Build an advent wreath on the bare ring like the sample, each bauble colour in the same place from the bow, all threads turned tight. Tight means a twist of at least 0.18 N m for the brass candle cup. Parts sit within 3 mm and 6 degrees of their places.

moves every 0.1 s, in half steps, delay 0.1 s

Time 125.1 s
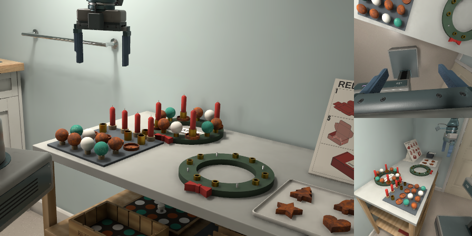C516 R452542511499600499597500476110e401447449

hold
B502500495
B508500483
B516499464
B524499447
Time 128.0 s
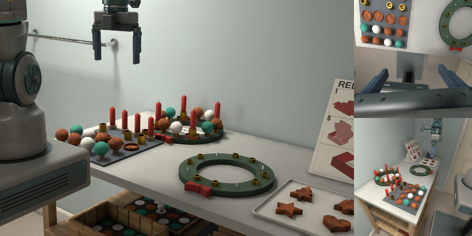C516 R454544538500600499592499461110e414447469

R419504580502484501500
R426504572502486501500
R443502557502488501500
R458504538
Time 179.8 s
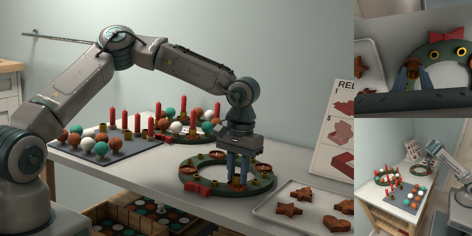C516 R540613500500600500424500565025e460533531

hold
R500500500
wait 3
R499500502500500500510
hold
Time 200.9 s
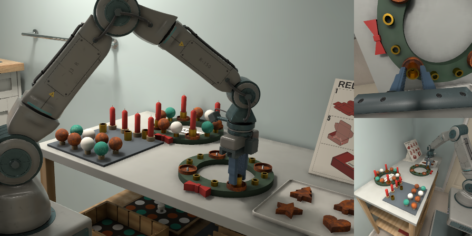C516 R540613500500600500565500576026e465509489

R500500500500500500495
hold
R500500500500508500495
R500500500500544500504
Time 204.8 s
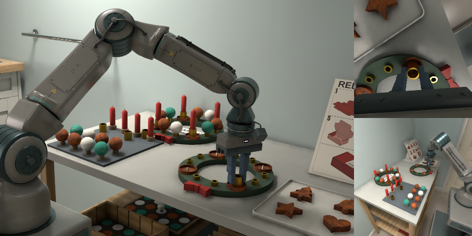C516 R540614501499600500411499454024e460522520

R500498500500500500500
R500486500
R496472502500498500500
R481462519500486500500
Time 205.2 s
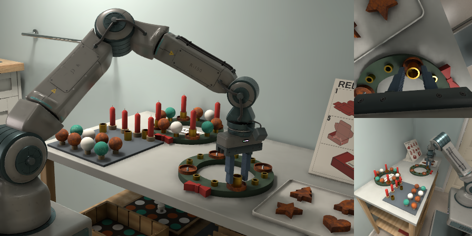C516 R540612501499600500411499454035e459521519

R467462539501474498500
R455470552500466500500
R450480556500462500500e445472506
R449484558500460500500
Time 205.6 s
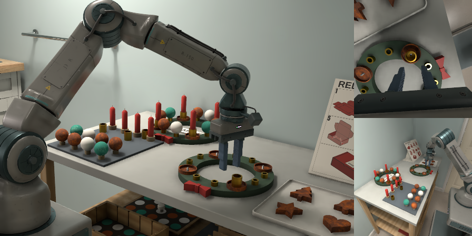C516 R533605509500600500421500438035e449515519

R448486560500460500500
R448486560500462500500
R450488561500462500500
R448490560500462500500
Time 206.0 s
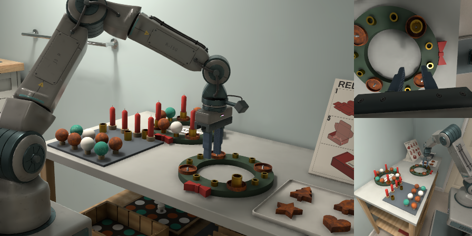C516 R522602521500600500441500419035e439509519

R448492560497460501500
R448492560499460502500
R449494562500460500500
R448496560500462500500e464490497
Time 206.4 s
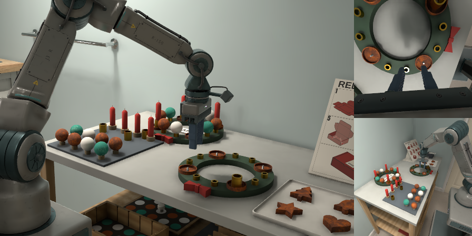C516 R511600533500600500467500406035e431506517

R448496560500462500500e467492501
R450498561500462500500
R450500561500460500500
R447502561500460500500
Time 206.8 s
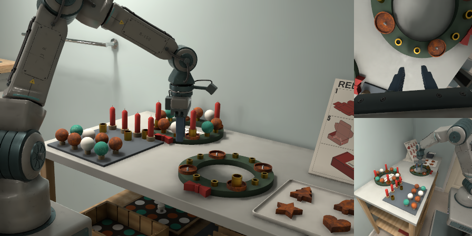C516 R501600545501600500494500400035e425504517

R447502561500460500500
R448502560500462500500
R450504561500462500500
R449504562500462500500
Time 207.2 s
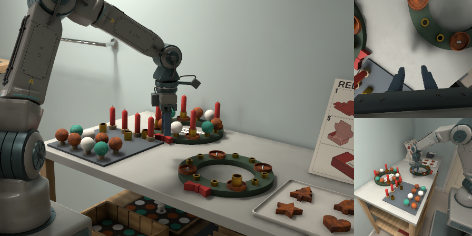C516 R490600558501600500522499402035e421504517

R448506560500462500500
R448508560500460500500
R448510560500460500500e484510519
R450512561500460500500e483514520
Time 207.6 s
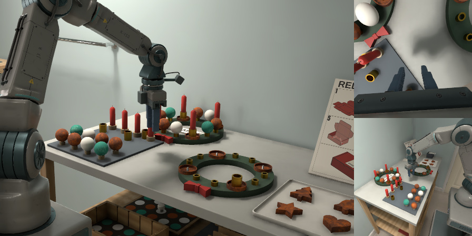C516 R479602570501600500548499412035e417505519

R448514560500462500500e485514521
R448514560500462500500
R448514560500462500500
R451516559502460501500
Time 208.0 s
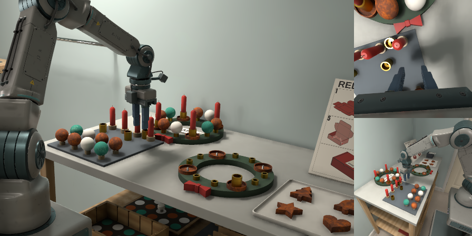C516 R468605582501600500570499429035e415508524

R453518556500462500500
R465524542500472500500
R476526528500484500500
R491518511
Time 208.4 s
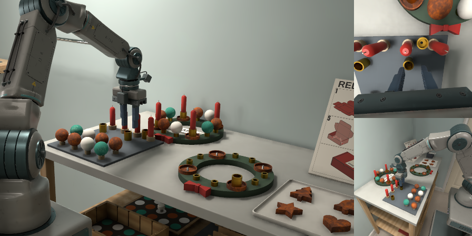C516 R460609593501600500585499447035e414511528

R496506502
hold
R500500500
hold
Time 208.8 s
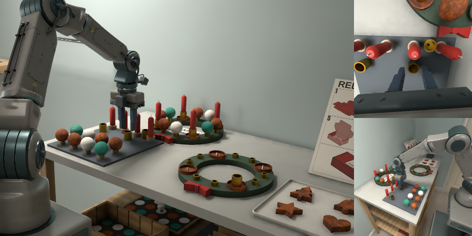C516 R459611594501600500585499448035e414512529

hold
R503512499499498502500
R503522499501498503500
R502528501
R500522500
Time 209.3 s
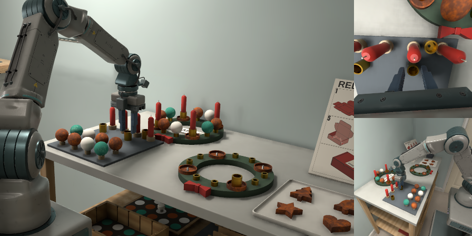C516 R459614594500600500586500449035e415513530

R500516500
R502512501
hold
R500502500
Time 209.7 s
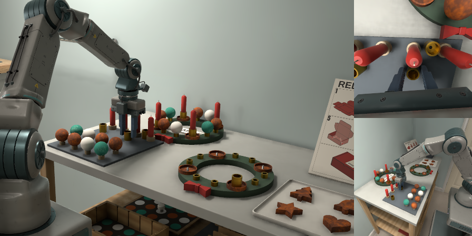C516 R459617594500600500586501449035e415514531

hold
R500500500500500500495
R500500500
R500500500500500500495
R500498500500500500495
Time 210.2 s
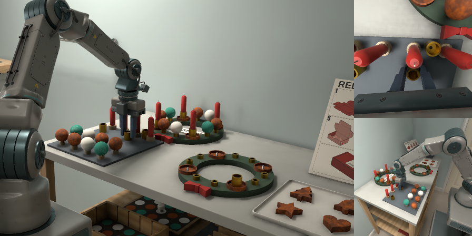C516 R459617594500600500586501449030e415514531

hold
R500500500500500500495
hold
R501500498500500500495
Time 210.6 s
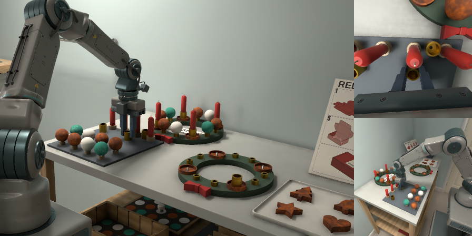C516 R459617594500600500586501449026e415514531

R500500500500500500504
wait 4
R500488500
R505476496500498500500
R526466483500488500500
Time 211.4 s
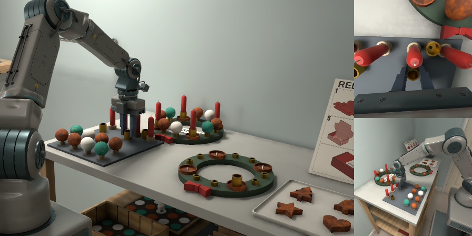C516 R460615594500600500586500449026e415513530

R549466469500476500500e521484480
R567474459500466500500
R573484455498460499500
R577490453498460499500
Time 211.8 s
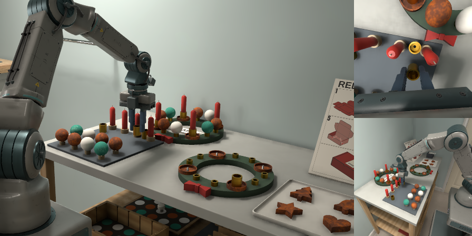C516 R472610586500600500595500469026e421510526

R577490453498460499500
R575490452500460500500
R576492455500460500500
R577494453500460500500
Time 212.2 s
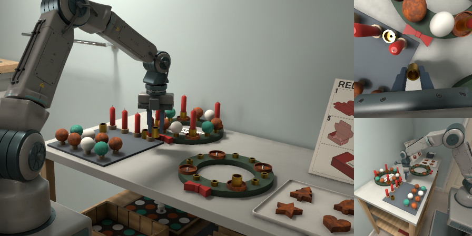C516 R487608577499600500600501497026e431509522

R575494452499458497500
R575494452499458497500
R576496455498460499500e541508490
R576500455500460500500e543512491
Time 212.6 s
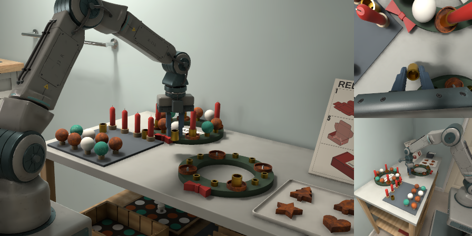C516 R503607567500600499596500526026e440510519

R577500453500460500500
R575498452500460500500
R577498453498460499500
R577500453499460497500
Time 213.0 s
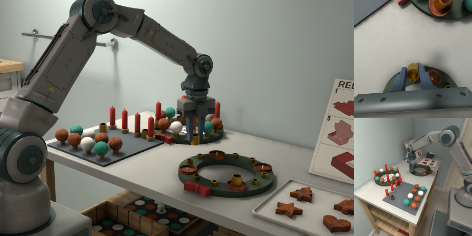C516 R519607558500600500585500553026e450513516

R574500454501458498500
R574498454500460500500
R577498453500460500500
R577500453498460499500
